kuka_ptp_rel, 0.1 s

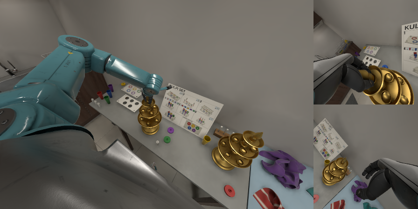R joints 44 77 -23 123 75 -80 28, 410 -346 492, 0 0 -100, 98 20 0, 42, tips 15 18 124, 24 75 125, 7 75 125. L joints 98 54 -121 115 55 -90 136, 422 352 313, 0 -1 -100, -38 -93 0, 17, tips 16 -29 124, 25 -62 126, 7 -60 125. Torso joints 539. Base. Head 35 47. Camera 82 46 776, 55 39 -74, 58 -82 0

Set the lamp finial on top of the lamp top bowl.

R: PTP_REL {A1 0.00, A2 0.05, A3 -0.07, A4 0.09, A5 -0.02, A6 0.06, A7 0.08}
R: GRIP(42.1)
L: PTP_REL {A1 0.00, A2 3.62, A3 -0.27, A4 2.39, A5 -4.99, A6 4.36, A7 -7.91}
L: GRIP(1.7)
